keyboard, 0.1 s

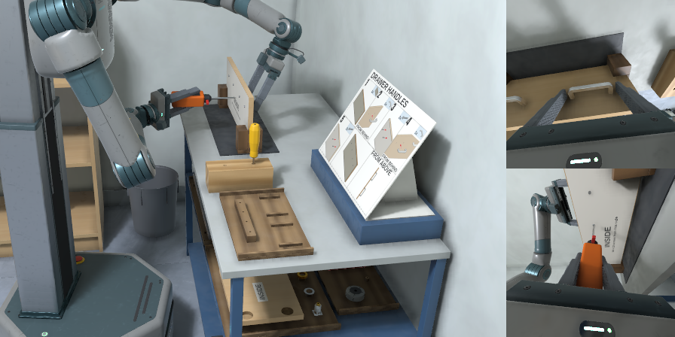R -171 757 2031, 75 -10 65, -8 97 24, 42. L 21 756 2018, -42 90 -10, 19 -1 -98, 120. Base. Camera 902, 1 45 89, 100 -3 0

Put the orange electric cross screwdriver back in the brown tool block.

R> a1 r2 s12 k1 j3 x10 L> r1
